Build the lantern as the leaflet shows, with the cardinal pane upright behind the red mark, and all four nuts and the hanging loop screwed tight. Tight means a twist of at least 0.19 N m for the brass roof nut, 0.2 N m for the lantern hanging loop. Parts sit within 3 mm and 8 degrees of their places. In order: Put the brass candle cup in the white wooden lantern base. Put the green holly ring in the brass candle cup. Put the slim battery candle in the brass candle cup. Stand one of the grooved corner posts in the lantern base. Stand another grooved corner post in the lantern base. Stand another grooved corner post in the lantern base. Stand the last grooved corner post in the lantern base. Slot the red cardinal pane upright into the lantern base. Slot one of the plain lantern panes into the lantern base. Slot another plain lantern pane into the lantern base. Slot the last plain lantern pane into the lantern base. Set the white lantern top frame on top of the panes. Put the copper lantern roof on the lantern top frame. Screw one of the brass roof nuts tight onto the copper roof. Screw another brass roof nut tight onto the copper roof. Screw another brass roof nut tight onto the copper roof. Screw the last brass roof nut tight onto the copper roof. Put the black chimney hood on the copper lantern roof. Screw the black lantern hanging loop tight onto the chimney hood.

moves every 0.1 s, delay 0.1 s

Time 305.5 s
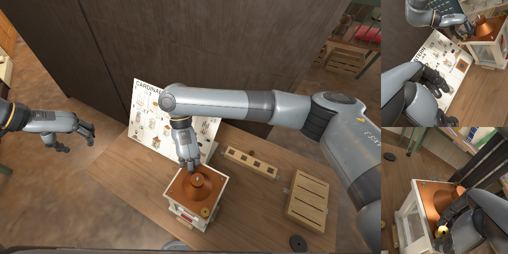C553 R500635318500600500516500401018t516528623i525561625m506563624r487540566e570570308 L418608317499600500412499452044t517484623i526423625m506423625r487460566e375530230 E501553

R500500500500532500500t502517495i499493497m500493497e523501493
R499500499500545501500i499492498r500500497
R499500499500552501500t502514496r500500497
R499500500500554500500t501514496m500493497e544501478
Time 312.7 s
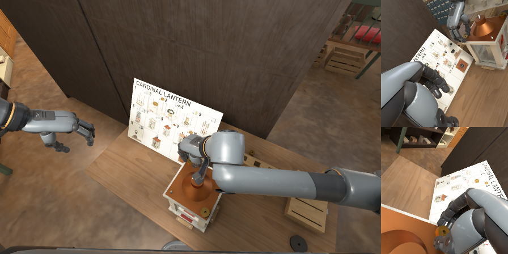C553 R500635318500600500449500586015t517529623i525561624m506561625r487541557e599596273 L418608317499600500412499452044t517484623i526423625m506423625r487460566e375530230 E501553

R501501501500554499500r500501499
R501501501500549499500e451532498
R501501500501541499500
R501500500501527499500
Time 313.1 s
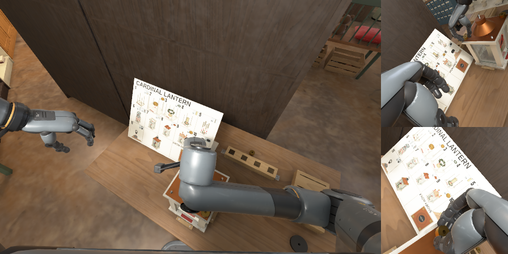C553 R500636318500600500517500598016t517529623i525560624m506561624r486542556e580611271 L418608317499600500412499452044t517484623i526423625m506423625r487460566e375530230 E501553

hold
R501500500500503499500
Rt500509498i500496499m500494498r500501500
Rt500508498i500497499
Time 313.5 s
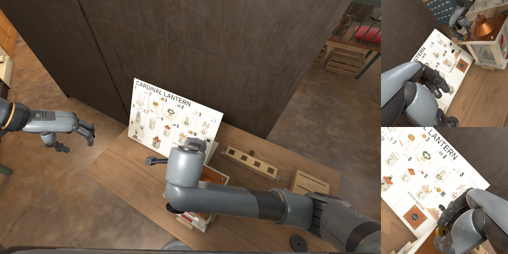C553 R500636318501600500528500596016t517529623i525561624m506561624r486543556e576613270 L418608317499600500412499452044t517484623i526423625m506423625r487460566e375530230 E501553

R501500499501498499500t500504499i500498499m500497499
R501499498503496499500t500501500i500499500m500500499r500499500
R501496498503486499500t500499500i500501500m500501500r500499500
R501493499502472500500t500498500i500501500m500501500e533482506
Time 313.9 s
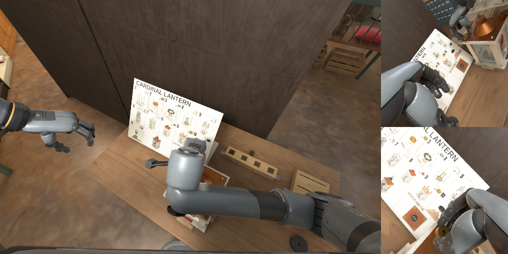C553 R500635317502600503518497598018t517528624i525562625m506563625r486542556e580611271 L418608317499600500412500452044t517484623i526423625m506423625r487460566e375530230 E501553

R501493499501460501500t500498500i500502500m500502500e546471506
R501495499500453500500t500497500i500503500m500503500
R501497499500450500500t500496500i501507500m500507500r500499504
R500498500499449501500t500498500r500499505
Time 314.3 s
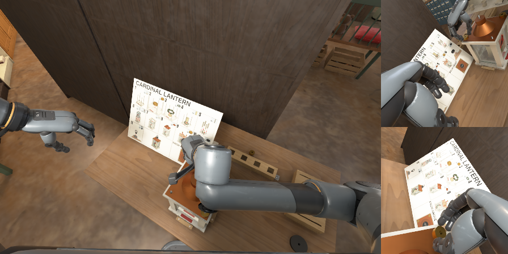C553 R500633317500600504454496589025t517524624i525565625m506566625r487542557e598597273 L418608317499600500412499452044t517484623i526423625m506423625r487460566e375530230 E501553

R500499500499449501500r500499505e533449512
R500499500499449501500r500499506
R501499500499451501500r500499505
R501498501499455502500r500499504
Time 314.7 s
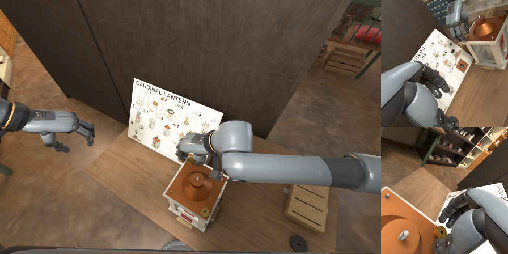C553 R500633317498600502406498533030t517524623i526570624m506570625r487540564e608575281 L418608317499600500412499452044t517484623i526423625m506423625r487460566e375530230 E501553

R501498502499458502500r500500502
R500499502500458501500
R499499501500456500500r500500501e477493525
R498498500499453500500
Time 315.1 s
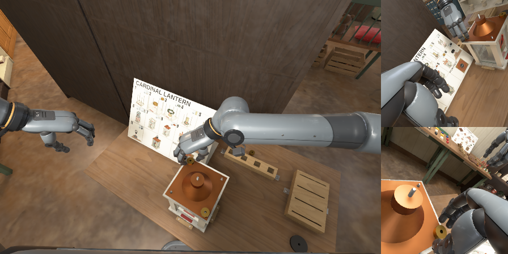C553 R500633318497600501405497470030t517524623i526570624m506570625r487540566e602564292 L418608317499600500412499452044t517484623i526423625m506423625r487460566e375530230 E501553

R498498499498450500500
R499498500499449500500
R499499500499449500500
R499499500499449499500e454500523
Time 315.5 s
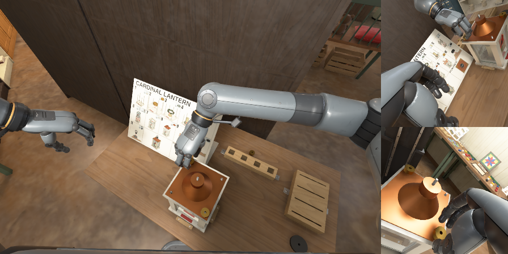C553 R500632318497600497450496414030t517524623i526570625m506570625r487540567e586568302 L418608317499600500412499452044t517484623i526423625m506423625r487460566e375530230 E501553

R499499500500449499500
R499503500500455499500
R499506499500463499500e468499509
R500506499500476499500e480498505
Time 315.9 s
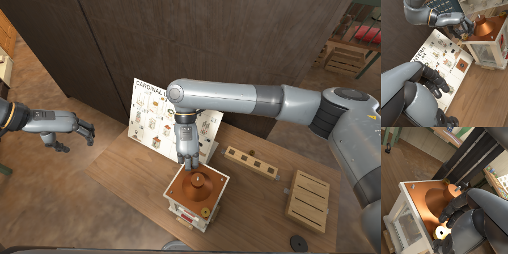C553 R500634318500600496518496402030t517524623i526570625m506570625r487540567e570567309 L418608317499600500412499452044t517484623i526423625m506423625r487460566e375530230 E501553

R500504500500488500500e488499503
hold
hold
hold
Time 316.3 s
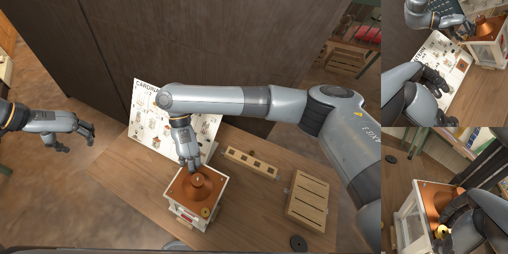C553 R500635318500600496524496403030t517524623i526570625m506570625r487540567e567567309 L418608317499600500412499452044t517484623i526423625m506423625r487460566e375530230 E501553

hold
R500500500500500499500t500505500i500496500m500494500
hold
Ri500496500m500494500
R501500500501500500500t500504500i500495500m500494499
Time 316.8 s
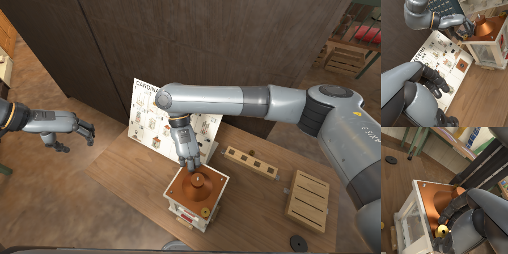C553 R500635318501600496524495403022t517527624i525566625m506565625r487540567e567567309 L418608317499600500412499452044t517484623i526423625m506423625r487460566e375530230 E501553

Rt500499500m500494500
R501500499500501500500i500495500m500499500
R500500500500503500500t500507498i500497499m500496498
R500500501500505500500t502524493i499491497m500490495r500500498
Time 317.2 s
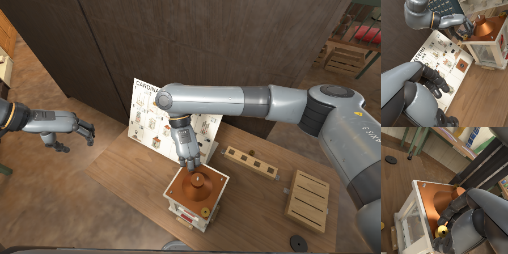C553 R500635318501600496522496403019t517527624i525562625m506562625r487540567e567567309 L418608317499600500412499452044t517484623i526423625m506423625r487460566e375530230 E501553

R500500501500511500500t504537485i499485494m500484492r500500497
R500500500500519500500t504529489i499488495m500486493
R500500499500534500500i499487495m500485493r500500497
R500500498500548501500r500500497e541502486
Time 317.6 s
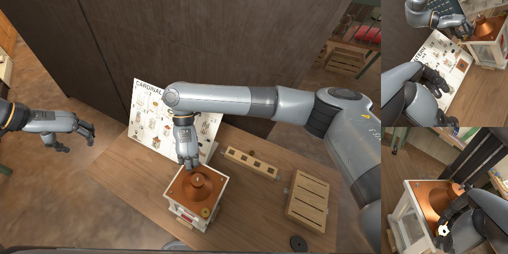C553 R500635318500600496491496400015t517530623i525562624m506562625r487540564e574568307 L418608317499600500412499452044t517484623i526423625m506423625r487460566e375530229 E501553

R500500499500554501500
R500500499500555500500t504531487i499485495m500483492r500500497
R499500499500555500500t505534485i499483494m500481491r500500497e545496474
R499500500500552501500t505537482i498481493m500479490
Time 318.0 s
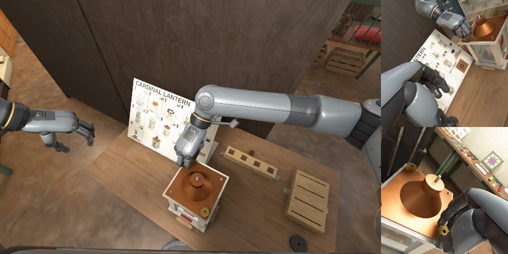C553 R500635318498600498421497439014t517531623i525561624m506562625r487540560e594567298 L418608317499600500412499452044t517484623i526423625m506423625r487460566e375530230 E501553

R499499501500538501500i499483493r500501498
R499499501500523501500m500479489r500501498
R499500502500511501500
Rt504533485i499485494m500481490r500501499
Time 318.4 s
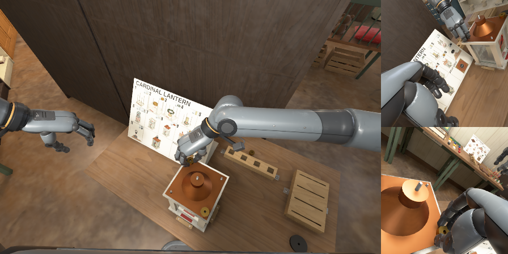C553 R500635317496600499403496474013t517531623i525560624m506562625r487541557e602566292 L418608317499600500412499452044t517484623i526423625m506423625r487460566e375530230 E501553

Rt504537482i499483493m500479489
Rr500501499
R499500502500501500500r500501499
R499500502500506499500
R499500502500513499500
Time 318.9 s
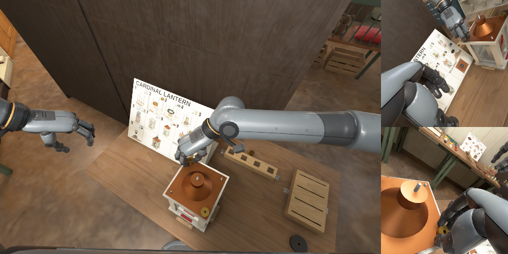C553 R500635317496600499402496479013t517531623i525560624m506562625r486543556e603566291 L418608317499600500412499452044t517484623i526423625m506423625r487460566e375530230 E501553

R500500502501521500500
R500500502501527500500
R499500502500530500500
R500500503500530500500
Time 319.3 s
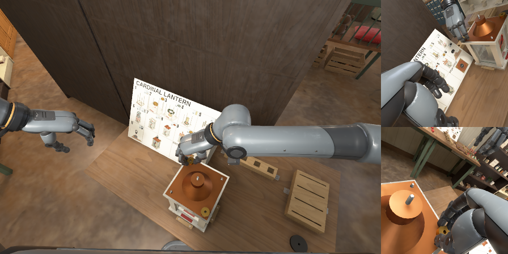C553 R500635317496600500401496516013t517531623i525560624m506562625r486543556e607570285 L418608318499600500412500452044t517484623i526423625m506423625r487460566e375530230 E501553

R500500503500525500500t504533485i499486494m500480490
R500499503501518500500t505536482i499484493m500479488
R500499503501510500500
hold
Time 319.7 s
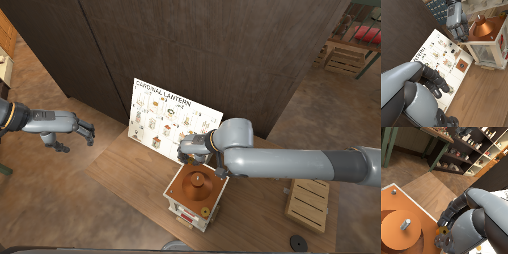C553 R500635317496600501410496542013t517531623i525560624m506562625r486543556e608577280 L418608317499600500412500452044t517484623i526423625m506423625r487460566e375530230 E501553

Rm500479489
hold
R501499503500501500500
R501500503500507500500
R501500503501513499500
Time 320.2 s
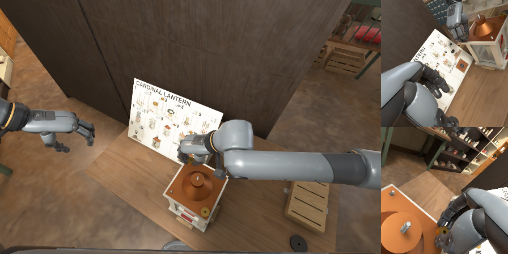C553 R500635317496600501411496545013t517531623i525560624m506562625r486543556e608579279 L418608317499600500412499452044t517484623i526423625m506423625r487460566e375530230 E501553

R500500502501521499500
R501500502500528499500e491526490
R501500503500530500500
R501500502500530500500t504533485i499486495m500480490
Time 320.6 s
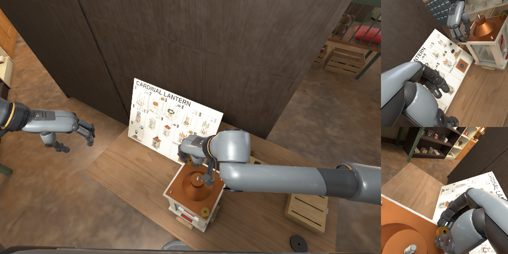C553 R500635317497600502430496572013t517531623i525560624m506562625r486543556e605590274 L418608317499600500412500452044t517484623i526423625m506423625r487460566e375530230 E501553

R502500502500525499500t505537483i499484494m500479489
R502500502501518499500
R502500502501510499500
Rt505537482
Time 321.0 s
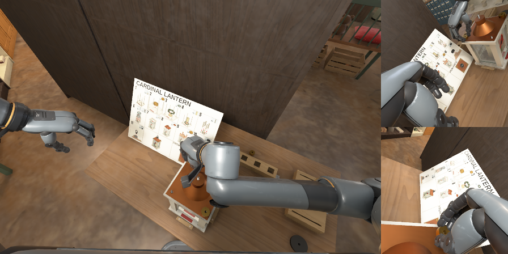C553 R500635317498600504457496590013t516531623i525560624m506562625r486543556e599598272 L418608317499600500412500452044t517484623i526423625m506423625r487460566e375530230 E501553

hold
R503500502500500500500
hold
hold
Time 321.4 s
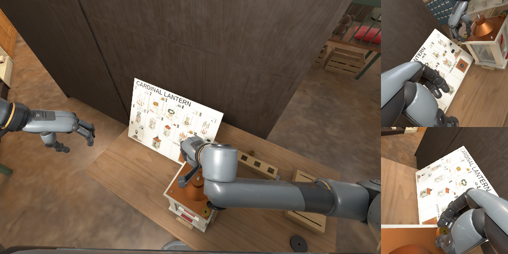C553 R500635317498600504458496591013t516531623i525559624m506562625r486543556e599598272 L418608317499600500412500452044t517484623i526423625m506423625r487460566e375530230 E501553

R502500502500507499500
R502500502500514499500
R502500501500521500500e480515501
R502500502500528500500
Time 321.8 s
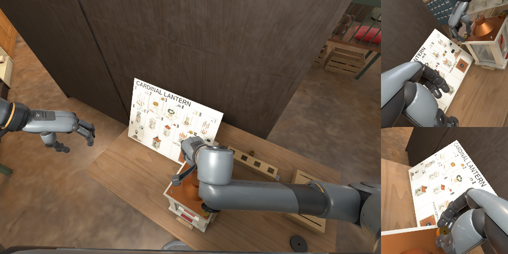C553 R500635318499600504476496597013t515531623i525559624m506563625r486543556e594602272 L418608317499600500412500452044t517484623i526423625m506423625r487460566e375530230 E501553

R502500502499531499500t508537482i499486494m500477488
R503500501499530499500
R503500500500524499500
R503500501500518499500e480508502
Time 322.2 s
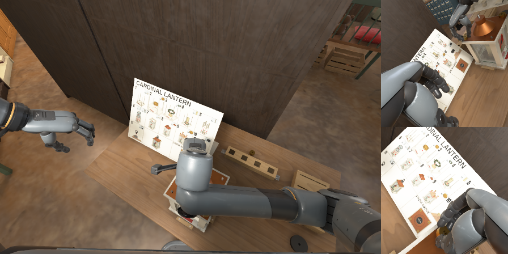C553 R500635318500600504521496598013t515531623i525559624m506563625r486543556e581611271 L418608317499600500412500452044t517484623i526423625m506423625r487460566e376530230 E501553

R503500501500510499500
R504500500500504499500
hold
hold
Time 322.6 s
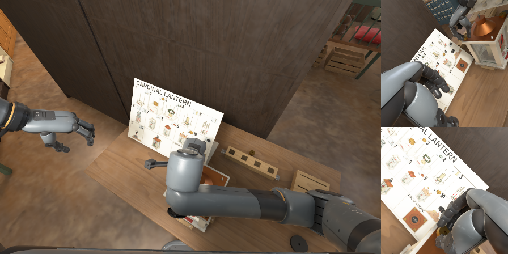C553 R500635318501600504527496596013t515531623i525559623m506563625r486543556e578611272 L418608317499600500412500452044t517484623i526423625m506423625r487460566e375530230 E501553

R504499500499498499500t507529488i499490496m500482491
R505498500499493499500t502510498i500497499m500494498
R505496500500480500500t500499500i500501500m500501500
R504493500500467500500t499499500i500501500
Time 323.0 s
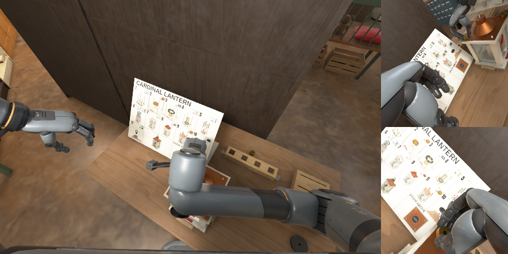C553 R501634318500600504506496600018t516528624i525560624m506563625r486543556e583609272 L418608317499600500412500452044t517484623i526423625m506423625r487460566e376530230 E501553

R503493500500458500500t499500499i500502500m500503500e545469504
R502497500500454500500t499500499i500502500m500503500e547462504
R500499499500452500500t500495500i501506500m500506500r500499502
R499500498499451500500t501494501i501507501m500505500r500499505
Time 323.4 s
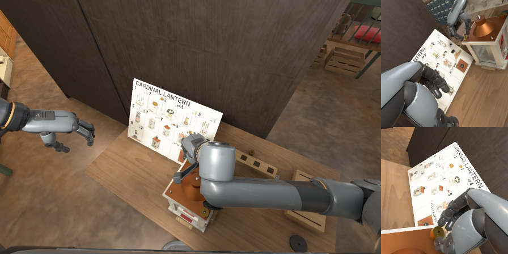C553 R500633318499600504450496587021t515527623i525563624m506566625r486542556e600595273 L418608317499600500412499452044t517484623i526423625m506423625r487460566e374530230 E501553

R499500498499451500500t501496501i501506501r500500506
R500500499500453501500i500504501r500499505
R500502500500458501500t501500500r500499505
R501505500499465501500i500502500r500499504
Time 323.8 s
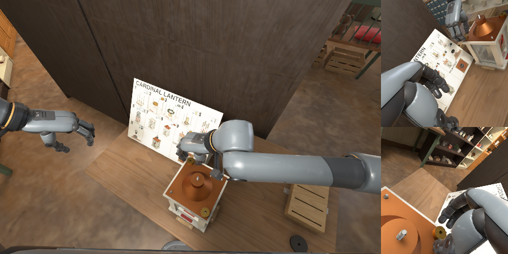C553 R500633318498600502407497536030t516523624i526569625m506570625r487541563e608576280 L418608317499600500412499452044t517484623i526423625m506423625r487460566e375530230 E501553

R501505500499477501500i500501500r500499503
R500503500499489501500
R500502499r500500501
hold
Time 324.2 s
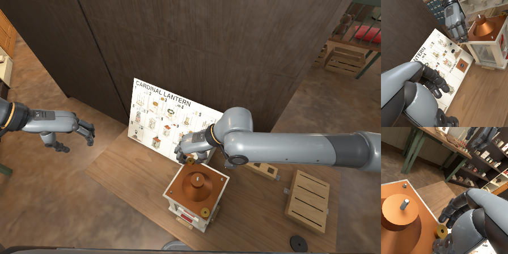C553 R500634318496600501401496515030t516524624i526570625m506570625r487540566e608571284 L418608317499600500412499452044t517484623i526423625m506423625r487460566e375530229 E501553

hold
hold
Rt500503500i500496500m500496500
Rt500505500i499494500m500494500
Rt500505500
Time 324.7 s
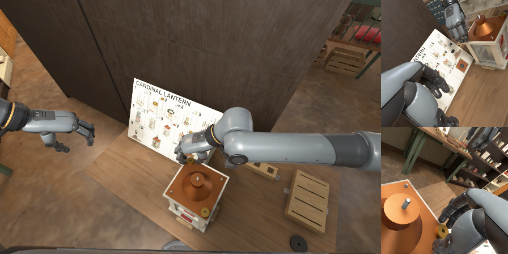C553 R500635318496600501401496515027t517525624i525568625m506568625r487540567e607571284 L418608317499600500412499452044t517484623i526423625m506423625r487460566e375530230 E501553

R501500499t500505500i499494500m500494500
R501500499501500500500t500504500i499494500m500494500
Rt500505500i500499500m500499500
R501500500500502499500t502514496i499492497m500492496r500500499
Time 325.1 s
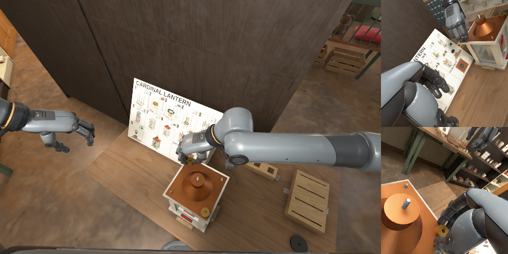C553 R500635318496600501401496515018t516529624i525563626m506563626r487540567e608571284 L418608317499600500412499452044t517484623i526423625m506423625r487460566e375530230 E501553

R501501500500504499500t503529489i499485494m500486493r500500497
R500500500500509500500t505538481i498478491m500479489
R500500500500514501500r500500497
R500500500500518500500t506537481i498478491m500479489r500500497
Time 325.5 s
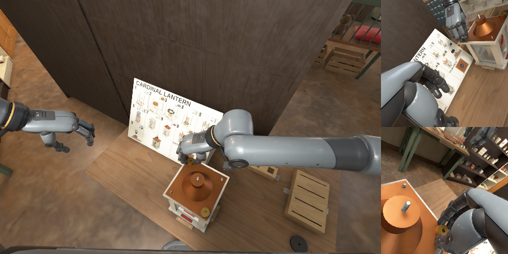C553 R500635317497600501404496528014t515532623i525562625m506563625r487541564e608574281 L418608317499600500412499452044t517484623i526423625m506423625r487460566e375530230 E501553

R500499501500520500500
R500499501500518500500r500500497e499516490
R500499502501514500500
R501499502501508500500t511537482r500500497
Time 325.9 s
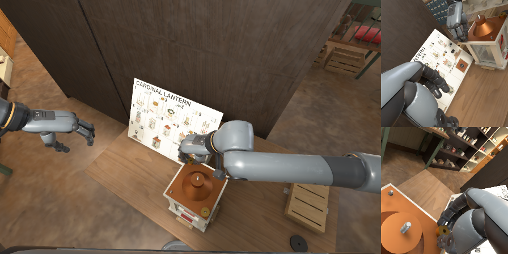C553 R500635317497600502413497550013t511532623i525561624m506563625r487541561e608582277 L418608317499600500412500452044t517484623i526423625m506423625r487460566e375530230 E501553

hold
Rt513538481m500478489r500501498
hold
R502499502500501500500t514538481r500501499
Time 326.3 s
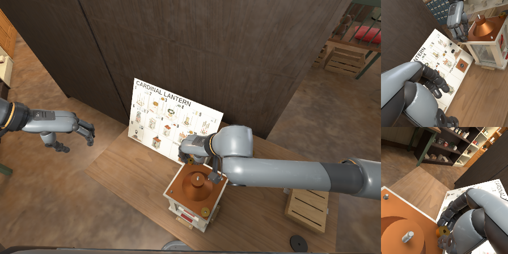C553 R500635317497600502416496554013t511532623i525560624m506563625r487541558e608583276 L418608317499600500412500452044t517484623i526423625m506423625r487460566e375530230 E501553

R501500503500505499500
R501500503500508499500t514538481r500501499
R502499502500511500500
R502500502500513500500
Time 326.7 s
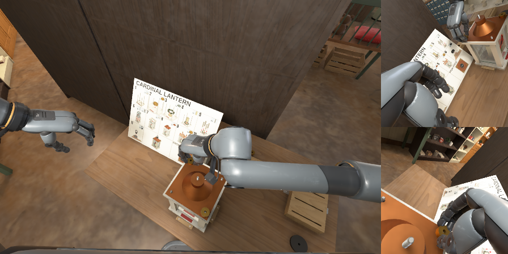C553 R500635317497600502422496562013t513532623i525560624m506562625r486542557e607586275 L418608317499600500412500452044t517484623i526423625m506423625r487460566e375530230 E501553

R502500502500512500500
R502500502501511499500t514539481m500479490
R502500502501507499500
hold
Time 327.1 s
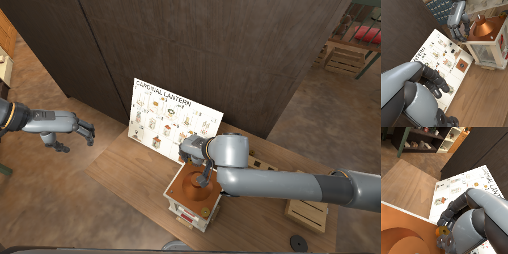C553 R500635317498600503431496572013t514531623i525560624m506562625r486543557e605590273 L418608317499600500412500452044t517484623i526423625m506423625r487460566e375530230 E501553

hold
R501500501500500500500
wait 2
Rt513539480m500479489
R501500501500500500500t508525491i499488496m500487494
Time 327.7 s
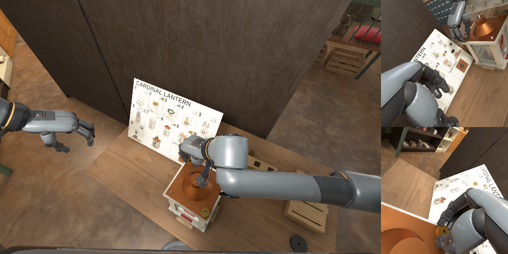C553 R500635317498600503431496572014t515531623i525560624m506562625r486543557e605590273 L418608317499600500412499452044t517484623i526423625m506423625r487460566e375530230 E501553

R502500502500498500500t501505499i500498499m500498499
R502500502500497499500t499499500i500501500m500501500
R502500502499498498500t499499500i500501500m500501500
R501499502498499498500t500499500i500502500m500501500
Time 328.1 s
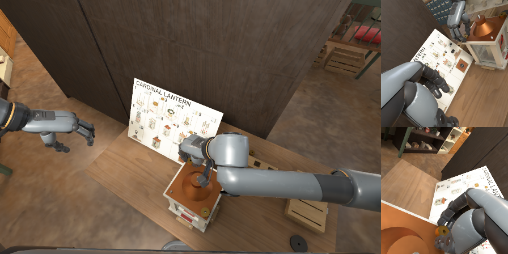C553 R500635317499600502429498570019t515529624i525563625m506564625r486543557e605589274 L418608317499600500412500452044t517484623i526423625m506423625r487460566e375530230 E501553

R500498502498500498500t500498500i500502500m500502500
R500496501498500498500t501493499i501507499m500507499r500499503
R500493500t501493499i501508499m500506499r500498506
R500491499t501496500i501506500r500498507
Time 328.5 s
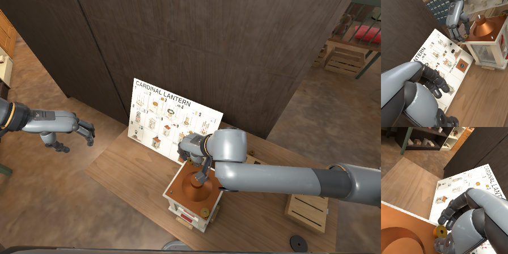C553 R500633318501600500429501570029t516524623i526569624m506569625r487541559e604588276 L418608317499600500412499452044t517484623i526423625m506423625r487460566e375530230 E501553

R500492499i500502500m500501500r500499506
R500494500t501501500r500500504
R500497500t501501500i500499500r500500503
hold
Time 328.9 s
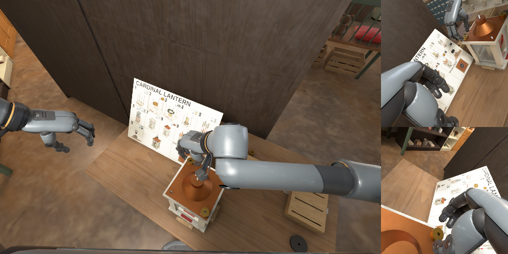C553 R500631318501600500429501570031t517523623i526571624m506570624r487540566e604587277 L418608317499600500412499452044t517484623i526423625m506423625r487460566e375530230 E501553

hold
R500489500i500499500
R500477500
R500468500
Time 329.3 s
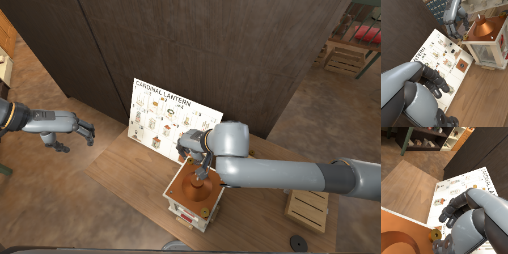C553 R500624318501600500429501570031t517523623i526570624m506570624r487540567e604585278 L418608317499600500412499452044t517484623i526423625m506423625r487460566e375530230 E501553

R500466500
R499470500e496502504
R500479499e486530491
R501490499e487531489
